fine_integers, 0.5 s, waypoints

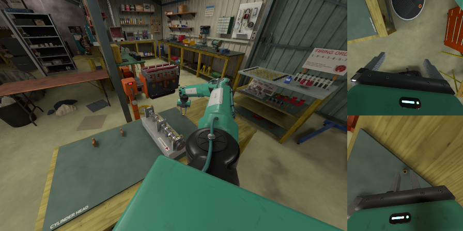R 353 -868 48, 0 0 -100, -96 -28 0, 27. L 377 296 575, -1 0 -100, -57 82 1, 110. Base. Head -66 38. Camera 89 -80 665, 32 -71 -62, -91 -41 0
35269,-86787,4784,25141,-18833,69,2655,37743,29591,57470,9285,-29945,-56,11000,0,0,0,-11437,6683

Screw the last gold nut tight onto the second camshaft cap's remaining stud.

35352,-86969,2584,24932,-19118,35,2655,37767,29628,57455,9284,-29945,-48,11000,18,36,1,-11263,6667
